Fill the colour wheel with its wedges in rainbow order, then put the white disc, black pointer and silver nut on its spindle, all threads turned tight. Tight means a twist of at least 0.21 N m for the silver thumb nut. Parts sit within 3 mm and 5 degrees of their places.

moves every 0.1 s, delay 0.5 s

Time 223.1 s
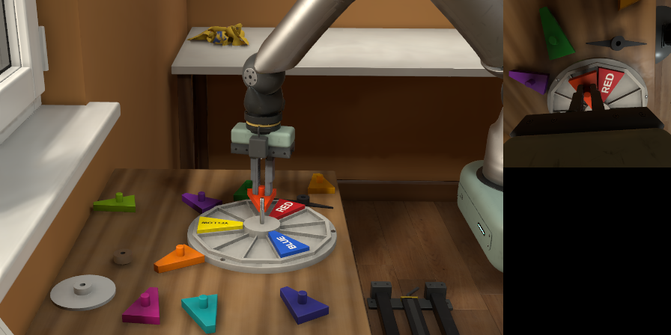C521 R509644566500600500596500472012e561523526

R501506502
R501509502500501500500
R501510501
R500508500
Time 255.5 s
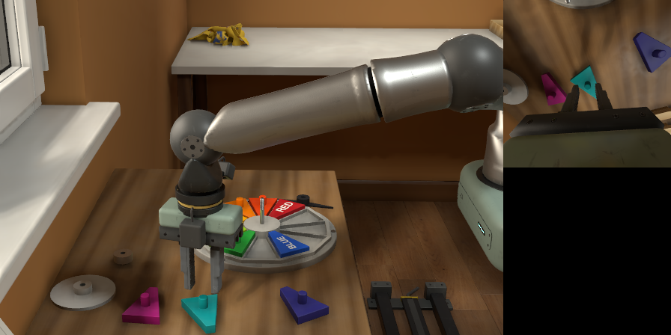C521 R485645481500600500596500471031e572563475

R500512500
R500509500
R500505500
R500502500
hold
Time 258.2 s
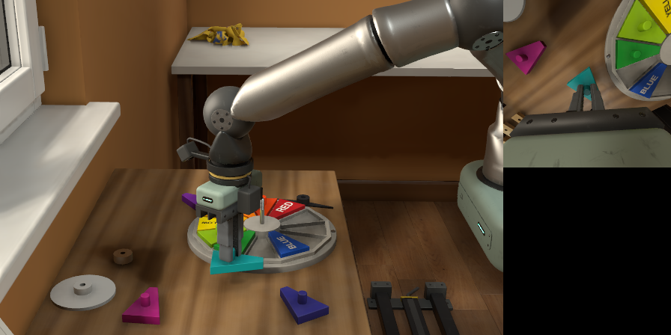C521 R496642502500600500542500591013e575541485

R511502522501458500500
R510503521501460500500
R508503516500469500500
R506503510500479500500e497495510
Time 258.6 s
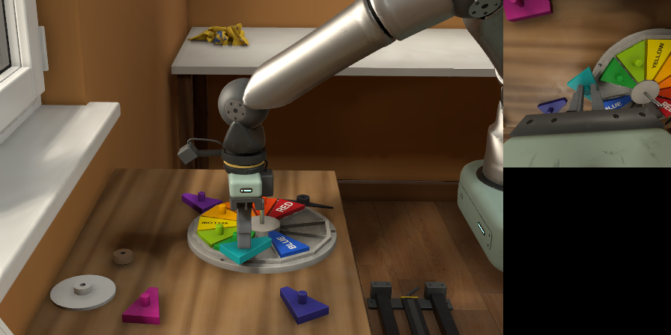C521 R501642512500600500478500597013e574532494

R503502504500489500500
hold
R500500501
hold
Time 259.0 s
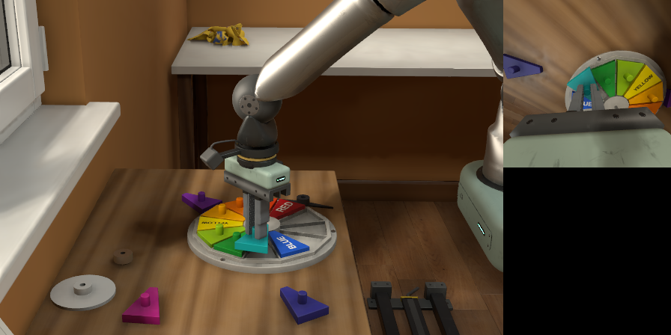C521 R506643521500600500425500567013e572525504

R500501500
R501504500
R501508500
R500510500
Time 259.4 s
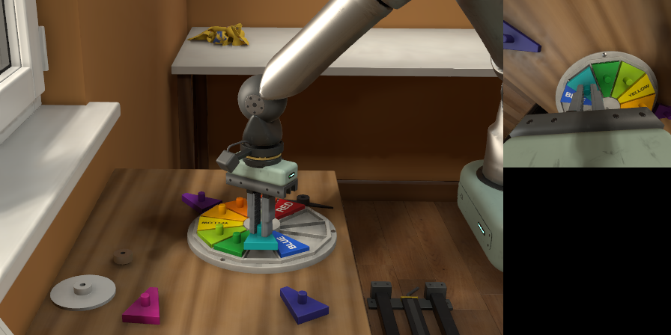C521 R507643523500600500417500555013e572524505

R500510500
R500508500
R500505500
R500502500
R500501500
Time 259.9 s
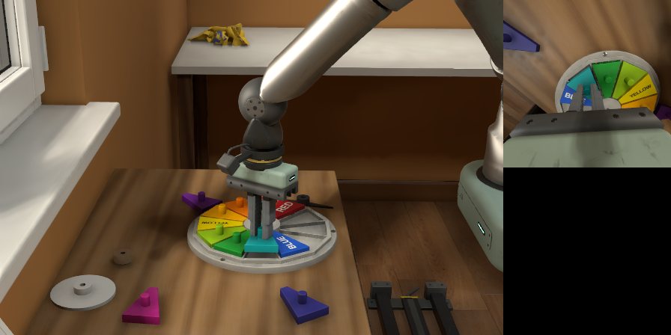C521 R507646523500600500417500556013e570526505

hold
hold
R500501500500500500518
hold
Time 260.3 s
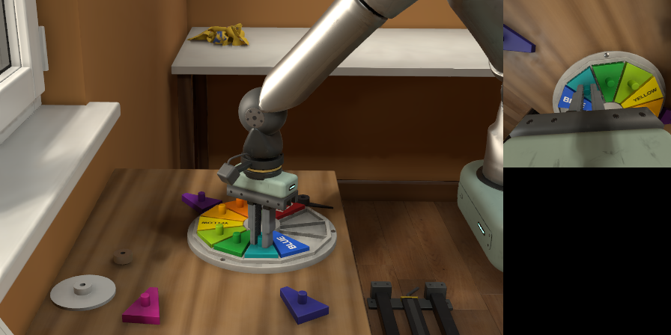C521 R507649523500600500417500556013e569527505

hold
hold
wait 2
R500490500
R501479497500501500500
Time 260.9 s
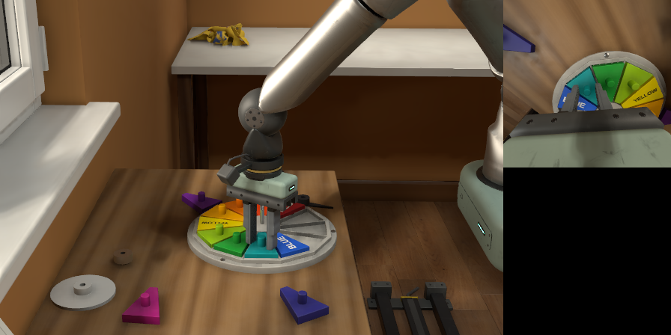C521 R507649523500600500417500556031e569527505

R505473487500508500500
R510473474500517500500e528491484
R515483460500526500500e530498473
R518495449500532500500e529505468
R519506447500533499500e526512467
R519512450500532500500e523516468
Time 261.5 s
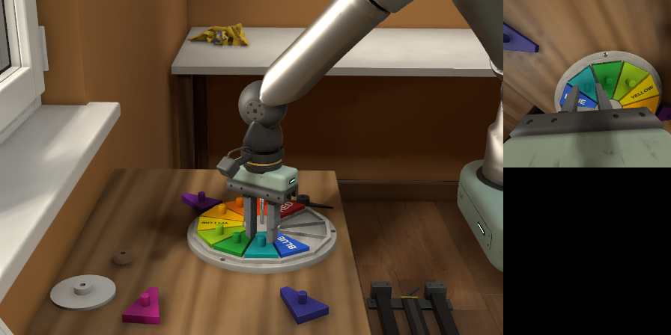C521 R507643522500600500418500558031e574523504

R516514458500527500500e519516473
R513514466500522500500
R508513478500515500500
R504509487500509500500
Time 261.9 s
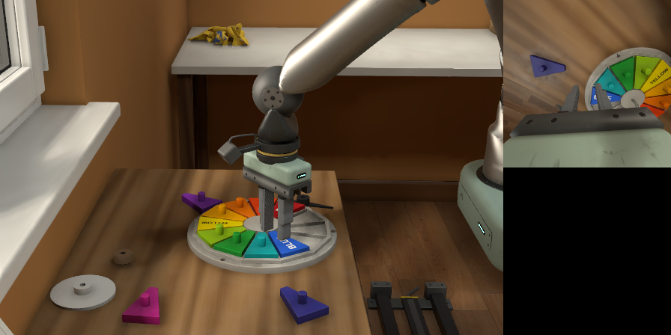C521 R514637503500600500449500586031e587525491

R502505494
R501502498499501500500
hold
hold
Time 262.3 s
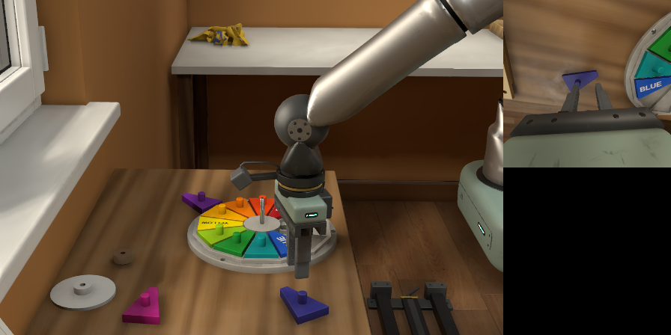C521 R521643486500600501485499599031e594531481

R500505500
R500511500
R499513500
R499512500
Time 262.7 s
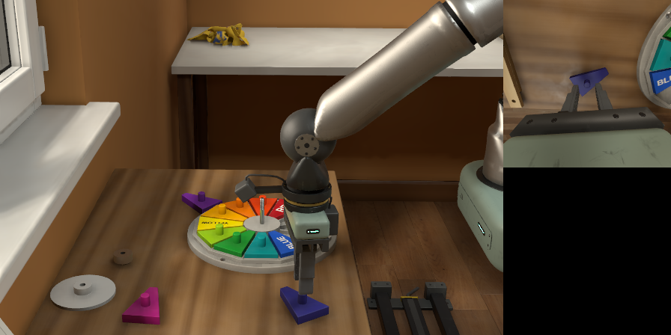C521 R522645483500600500490500600031e594532480

R500509499
R500505500
R500502500
hold
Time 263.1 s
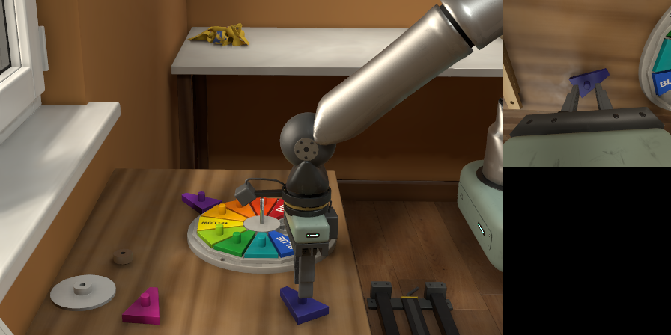C521 R522648483500600500490500600031e593533480

R500500500500500500469
hold
hold
hold
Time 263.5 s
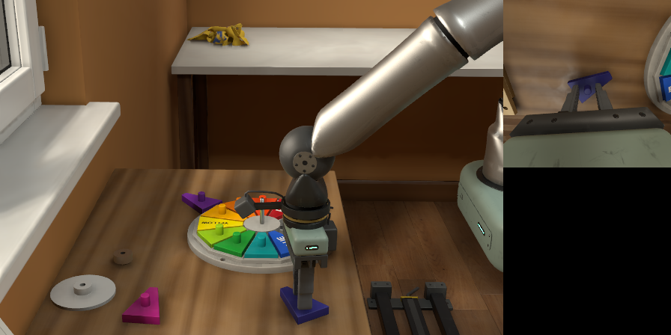C521 R521652483500600500490500600031e591535479

hold
hold
R501491505500499500500
R501483512500496500500e505489506
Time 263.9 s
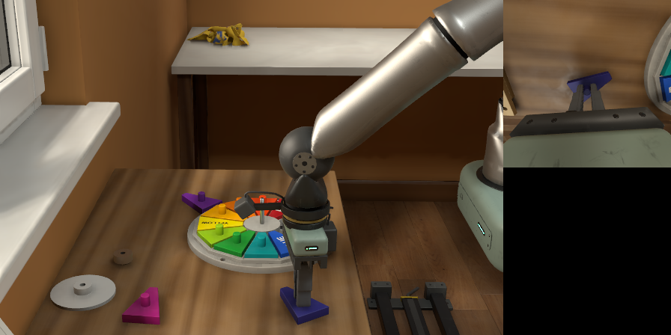C521 R521652483500600500490500600013e591535479

R502480528500492500500
R504483542501488500500
R504486552500486500500
R504491556500485499500e488480529
R504496558501484499500e486485528
R504499555501484500500e485486529
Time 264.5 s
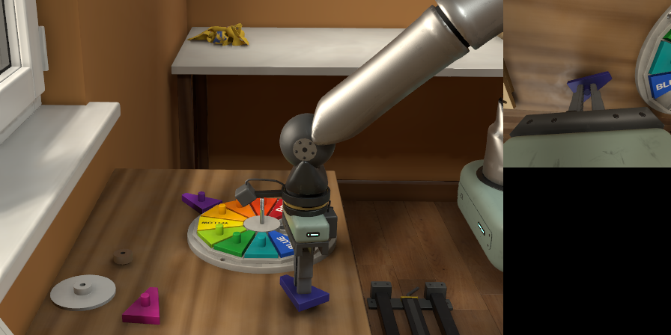C521 R522646489500600500484500599013e592530483

R504501548500487500500e486489526
R503503538500489500500e487493521
R502504526500492500500e490497514
R502504517500496500500e492499508
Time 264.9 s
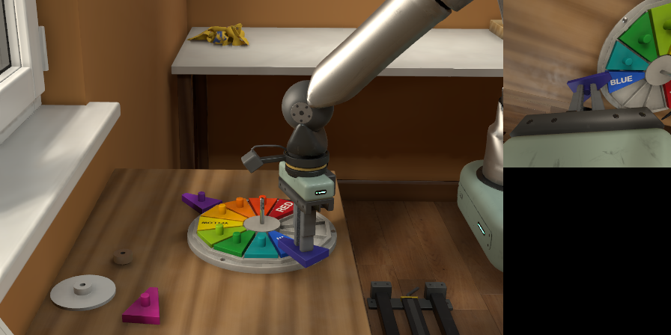C521 R524642511500600500465500593013e589522493

R500503508501498500500e496500504
R500501502e499500501
Re500500499
hold
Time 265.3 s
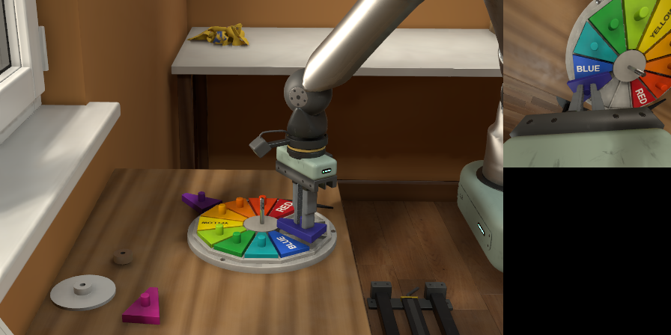C521 R526643531500600500446500584013e581517506

R500501500
R500504499
R500508499
R500510500
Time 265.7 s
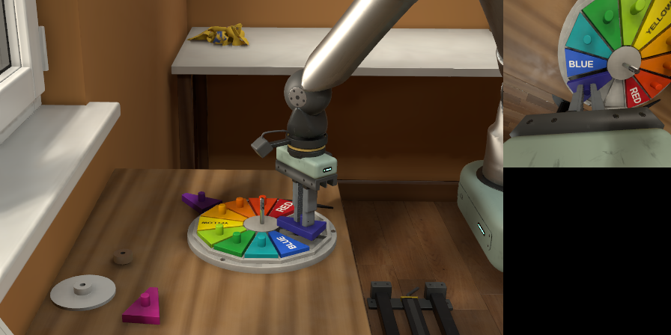C521 R526643533500600500445500583013e580517507

R500510501
R500508500
R500505500
hold
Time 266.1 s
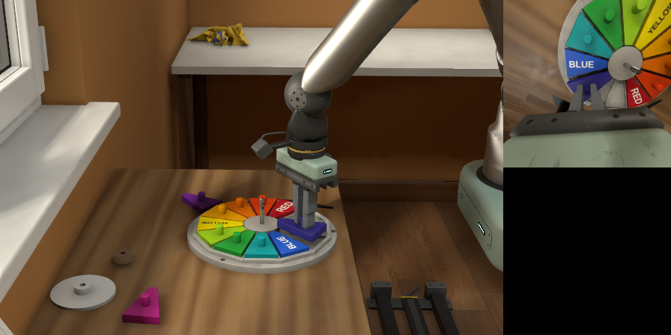C521 R526645533500600500445500583013e579518507

hold
R500501500500499500518
hold
R500500500500500500500
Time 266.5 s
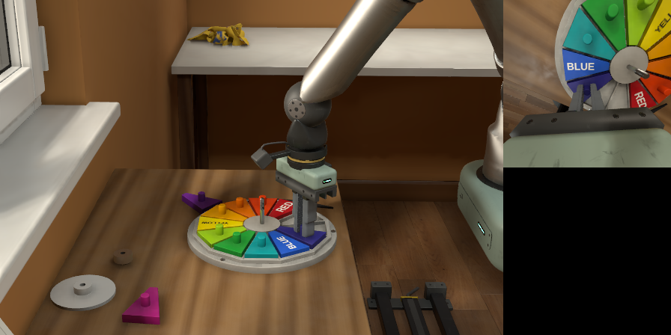C521 R526649533500600500445500583013e576520507

hold
hold
hold
R500491500
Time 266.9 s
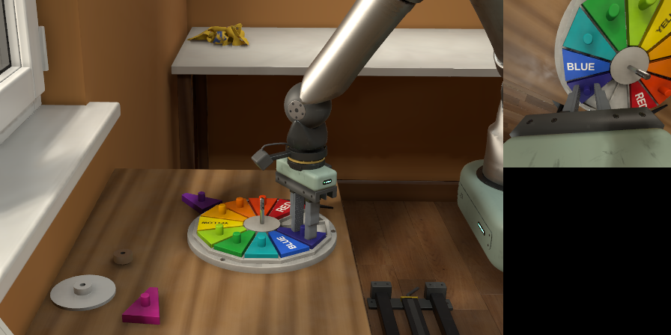C521 R526649533500600500444500583031e576520507

R498480501500501500500
R491470508500505500500e514491501
R482467516500511500500e508495502
R472474526500518500500e492504503
R463485534500523500500e475514503
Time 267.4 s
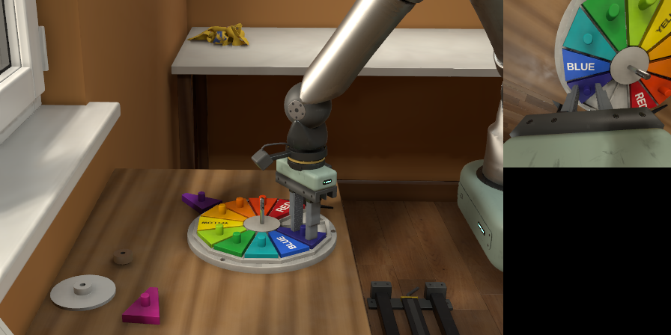C521 R526647533500600500444500583031e577519507

R459496537500525500500e464523504
R459503538500525500500e461528507
R459508538500525500500e459531511
R459512537500525500500e460533514
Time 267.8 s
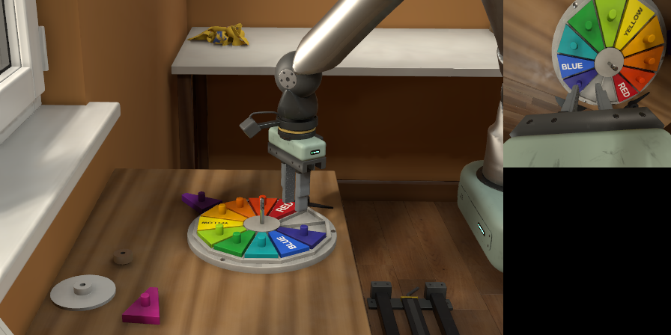C521 R518634540500600500459500591031e579517508

R461514536500524501500e462535517
R464516534500523501500
R469515529500519501500
R475514522500515501500
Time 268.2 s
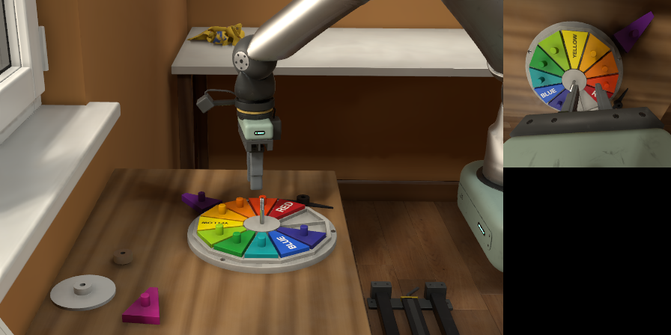C521 R500635557501600500497500600031e562529512

R483511515500510501500
R490509509500506500500
R496505504500503500500
hold
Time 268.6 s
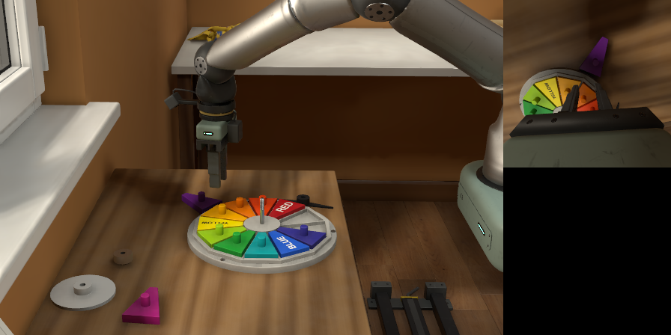C521 R486641571501600500528500596031e550541518

R500500500
hold
hold
R500505500
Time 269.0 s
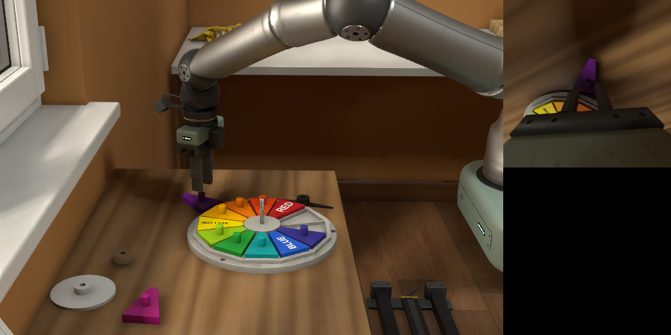C521 R479645577500600500541500591031e543550524

R500511499
R500513500
R500511500
R500508500
R500505499
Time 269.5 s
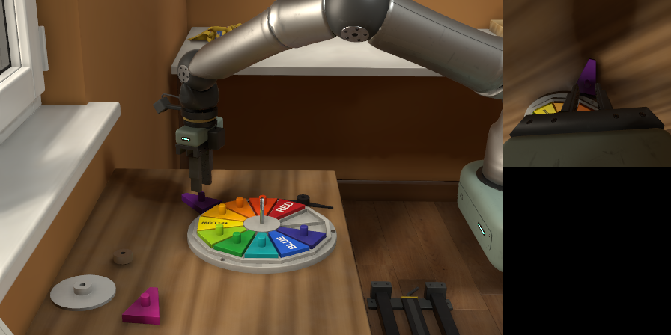C521 R479646577500600500541500591031e542550524

hold
R500501500
R500500500500500500469
R500500500
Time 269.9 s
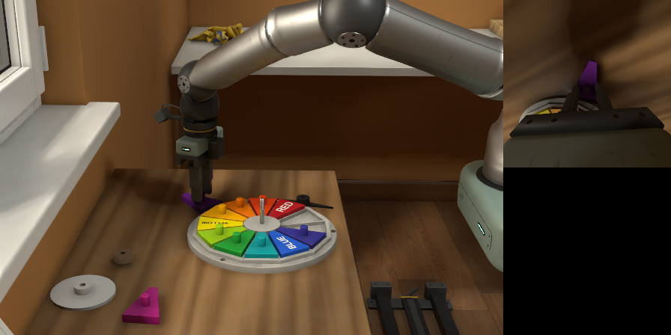C521 R479651577500600500541500591031e541552525

hold
hold
hold
hold
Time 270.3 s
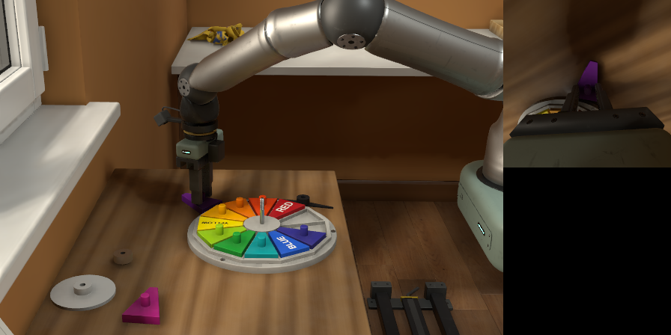C521 R479652577500600500541500591031e541553525

R500489500e503497496
R502477499
R512467492500495500500
R524464485500490500500
R538474475500485500500e532462477
R548488470500481500500e536464475
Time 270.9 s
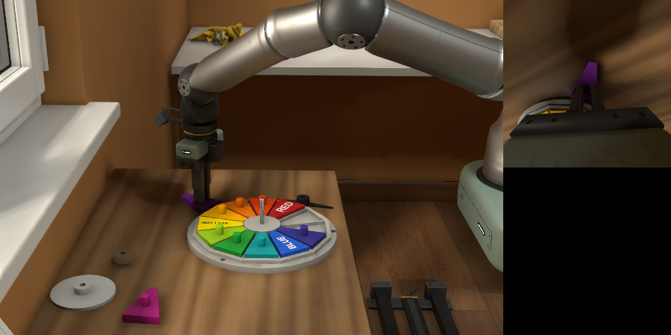C521 R479650577500600500541500591013e542552524

R552498467501480499500
R552503467501479499500
R551508467500479499500
R549511468500481499500e533477492
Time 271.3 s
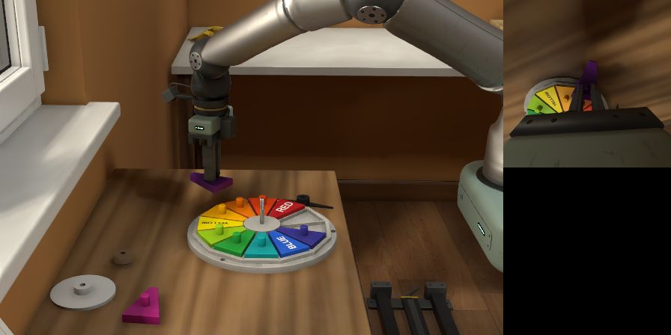C521 R486637572499600500531500595013e548542520

R542511473500483499500e527483494
R535511478500486500500e520488497
R524510485500491500500
R514508490500495499500
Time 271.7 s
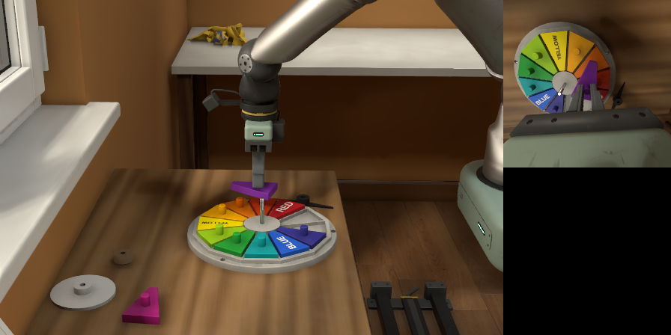C521 R512637555499600500496500600013e569523510

R506505495500497499500
hold
hold
hold
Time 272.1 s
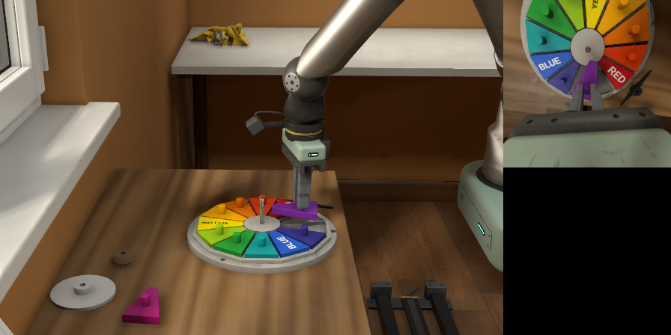C521 R527642546499600500476500597013e577518509

R500503500
R500507500
R500510500499499500500
R500511500
R500508500
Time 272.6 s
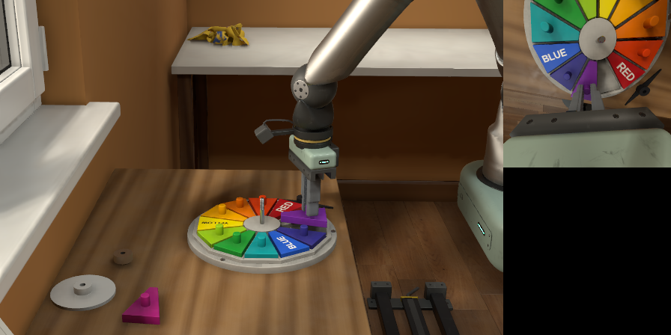C521 R529644544500600501472500596013e578518508

R500505500
hold
hold
R500501500500500500518
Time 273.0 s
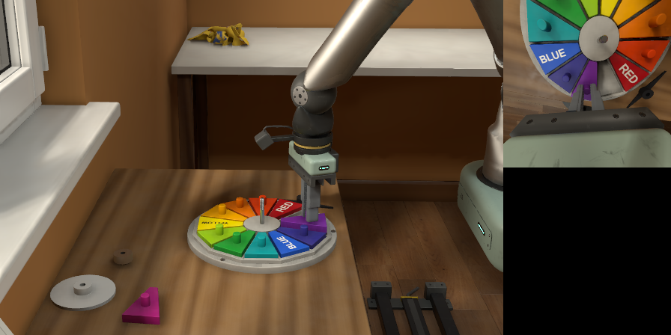C521 R529647544500600500472500596013e576519509

hold
R500500500
hold
hold
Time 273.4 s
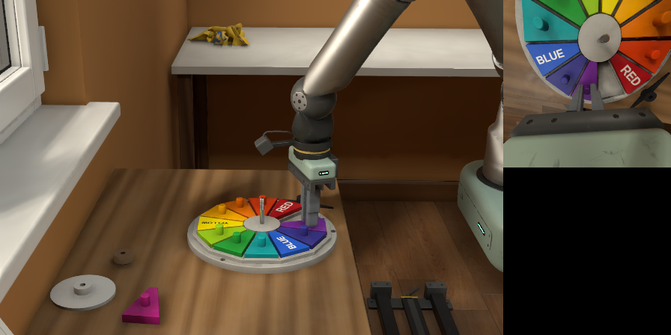C521 R529649544500600500472500596013e574520509

hold
R500489500
R498478498500501500500
R487476487500507500500e516498486
R473480475501514500500
R463488465501520500500
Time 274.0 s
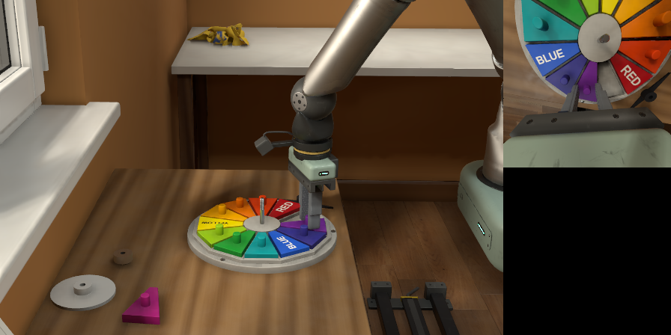C521 R529649544500600500472500596031e574520509

R458494460500523500500
R455499458500524500500
R455502457500524500500e486535474
R455504457499525501500e484537477
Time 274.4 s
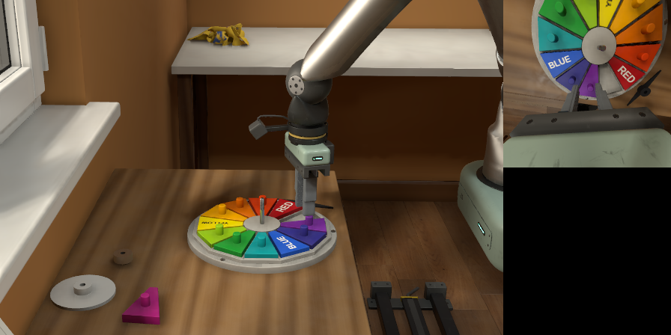C521 R523639538500600500483500598031e580519504

R455504457499525501500e482537482
R455505458499524500500
R454507458500524500500
R455508459500524501500
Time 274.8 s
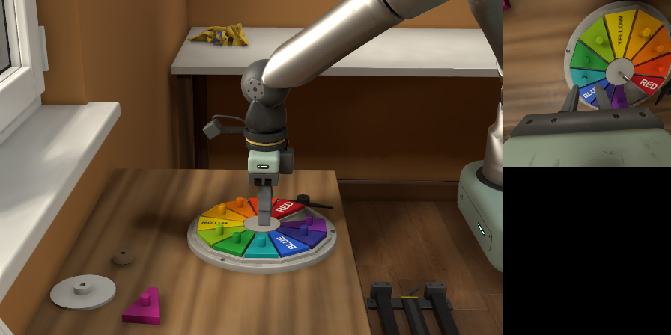C521 R504638520501600501519499598031e576533492

R457508460499523501500
R462507465499521501500
R468507472499517501500
R477507480499512501500
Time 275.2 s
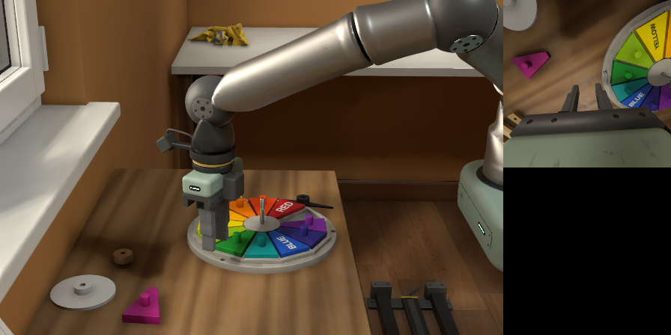C521 R483640501501600501554499584031e566550486

R485506489499508501500
R493503495
hold
hold
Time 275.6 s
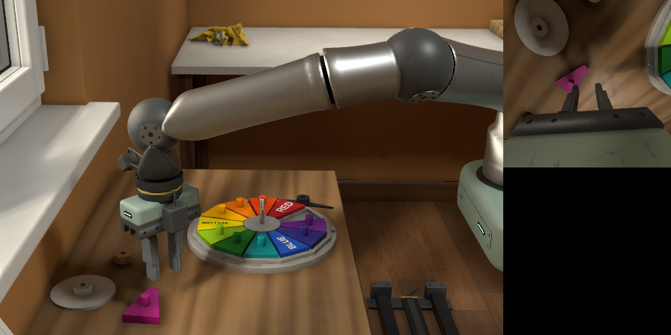C521 R468643486501600501575499566031e558563488

hold
R499505500
R499510500e499510498
R500513500e499509498
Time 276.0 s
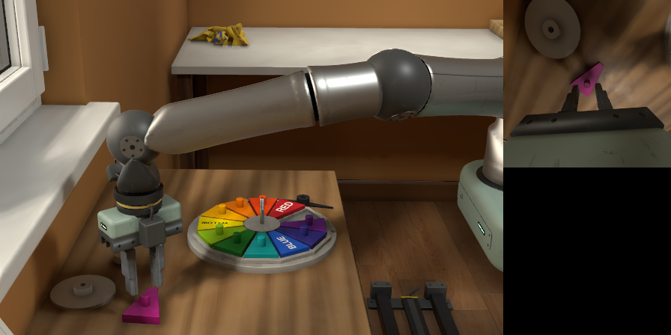C521 R463645482500600500581500558031e552571492

R500513500e499508499
R500508500e499505499
R500505500e499502500
hold
